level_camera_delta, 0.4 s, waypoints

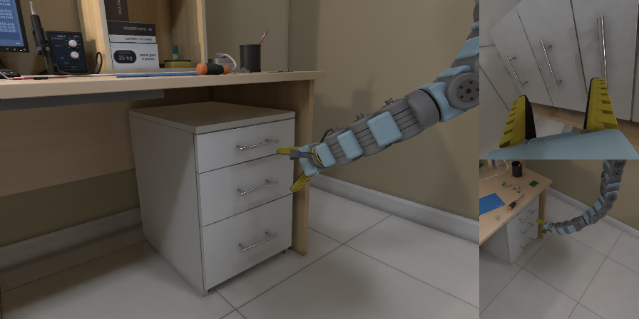R 137 304 900, -53 50 69, -30 -87 39, 92. Base. Camera 446, -1 28 96, 100 2 0

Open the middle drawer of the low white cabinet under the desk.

R500550500500500500501
